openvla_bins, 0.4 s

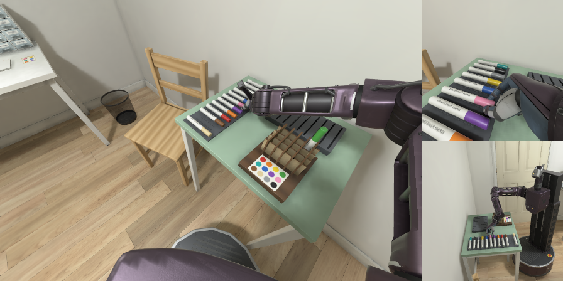R 135 -134 596, -40 16 90, 73 -54 42, 3, tips 13 27 104, 14 50 105, 5 36 55, -8 33 50, -18 33 45. Base. Camera 409, 0 -61 -79

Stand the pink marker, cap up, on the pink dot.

142 124 69 106 154 84 0 128 128 128 128 128 128 128 129 128 128 128 128 128 129 128 128 128 128
